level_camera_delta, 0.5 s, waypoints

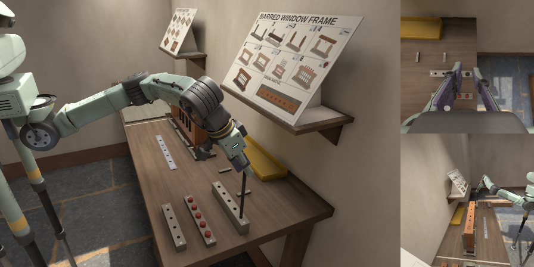R 118 386 525, 47 86 19, 38 0 -92, 22. Base. Camera 622, 0 48 88, 100 0 0

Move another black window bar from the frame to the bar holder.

R492469518500499501499
